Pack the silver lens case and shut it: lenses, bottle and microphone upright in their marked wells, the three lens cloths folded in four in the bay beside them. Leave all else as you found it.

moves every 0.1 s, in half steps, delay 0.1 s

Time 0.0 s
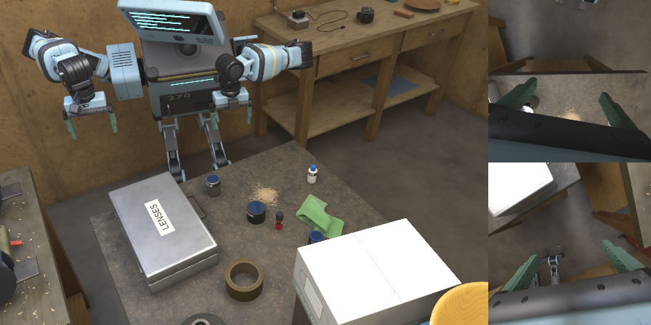C540 R383681496500600499404500471110e332635554 L486697531500600500596500529110e546654578

hold
R506492499496500499500 L503488497496500499500
R516478500491500498500 L506468492491500498500
R527462501485500496500 L509444489485500496500
R534452502479500494500 L513424484479500494500
R537446502478500492500 L515414481476500491500
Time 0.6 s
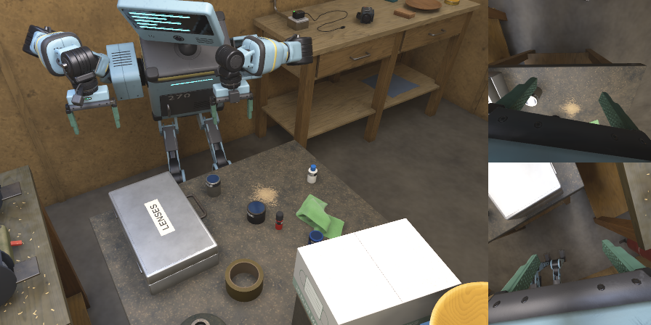C540 R387675496502600491404500471110e333633556 L487688529502600492596500529110e545651579

R540444502478500492500 L515412481475500493500e491454524
R541442500475500493500 L516412480475498493500e490456525
R541444500475500493500 L516412480475498493500e489462522
R534450502479500494500 L513426484479500494500e489468517
R526464500487500494500 L509446489485500496500
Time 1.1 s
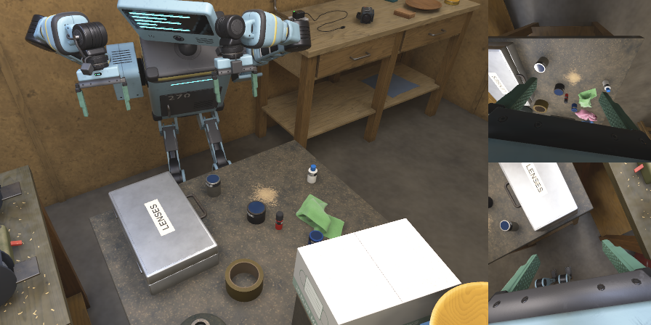C540 R398659497509595469404500471110e335628561 L491664523509595469596500529110e543640585

R514480499493500496500 L505468491490500497500
hold
hold
R500500500
hold
L502504504504500501500
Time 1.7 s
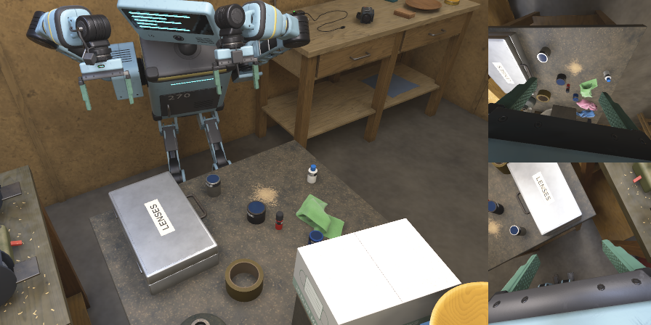C540 R401655497511593464404500471110e336625563 L492658522511593464596500529110e542637587

L502508510512500504500
L503512518521500506500
L504516524525500507500
L505518525529500508500
L507518526529500508500
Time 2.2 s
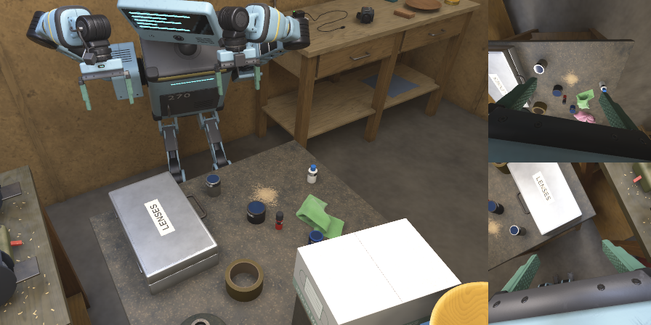C540 R401656497511593464404500471110e337625563 L493661526506598479596500529110e542638586

L506518528529500508500
L506518528531500510500
L504516527531500510500
L504516527529500508500e501510493
L506516528529500508500e503502503
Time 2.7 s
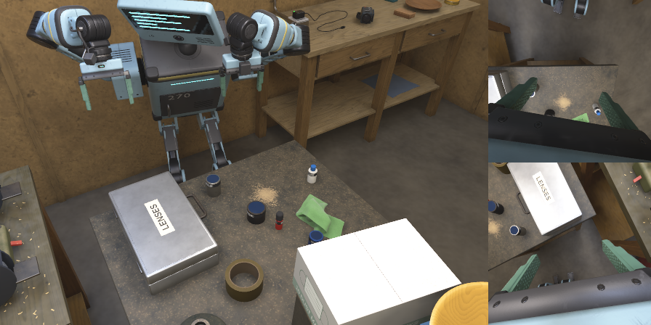C540 R401656497511593464404500471110e336625563 L494666534498600508596500529110e543643583

L506514528528500510500e501492506
L507514526528500510500e499490507
L505514525529500508500e496488507
L505512522526500509500e494484508
L502508517519500505500e495486506
